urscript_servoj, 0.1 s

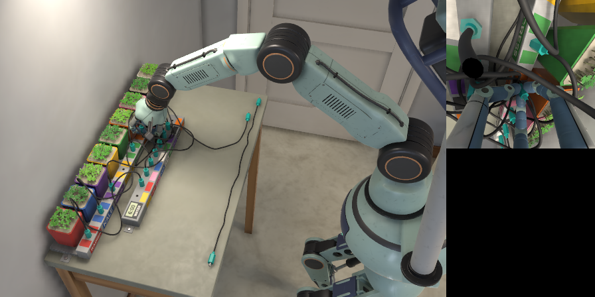R joints 6 43 74 -5 30 13, 685 -92 901, 41 -10 -91, 87 -24 42, 6, tips 0 -8 141, 10 7 144, -10 7 143. Torso joints 250. Base. Camera 214 810 1909, 16 -65 -74, -97 -23 0
servoj([0.1100, 0.7436, 1.2882, -0.0852, 0.5245, 0.2273])
rq_move(245)
set_thumb([0.000, -0.008, 0.141])
set_index([0.010, 0.007, 0.144])
set_middle([-0.010, 0.007, 0.143])
set_torso([0.250])
set_base([0.000, 0.000, 0.0000])

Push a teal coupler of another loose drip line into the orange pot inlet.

servoj([0.1101, 0.7903, 1.2637, -0.0879, 0.5182, 0.2312])
rq_move(195)
set_thumb([0.000, 0.017, 0.123])
set_index([-0.026, -0.015, 0.108])
set_middle([0.025, -0.014, 0.108])
set_base([0.000, 0.000, -0.0001])
